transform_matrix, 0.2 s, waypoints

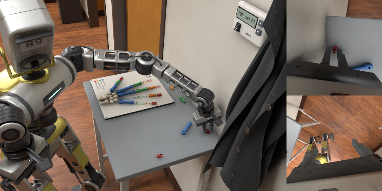R 265 -305 295, 0 0 -100, 0 -100 0, 110. L 638 335 21, 19 18 -97, -80 -55 -25, 21. Base. Camera 668 -577 910, -28 73 -63, 93 37 1
right matrix: 1.000 -0.001 0.000 0.265 -0.001 -1.000 0.001 -0.305 0.000 -0.001 -1.000 0.295; gripper: 0.110
left matrix: 0.573 -0.798 0.188 0.638 -0.819 -0.546 0.176 0.335 -0.038 -0.255 -0.966 0.021; gripper: 0.021
base: 0.000 0.000 0.000

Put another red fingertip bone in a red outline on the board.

right matrix: 1.000 -0.001 0.000 0.264 -0.001 -1.000 0.000 -0.305 0.000 0.000 -1.000 0.295
left matrix: 0.573 -0.798 0.188 0.638 -0.819 -0.546 0.176 0.335 -0.038 -0.255 -0.966 0.017
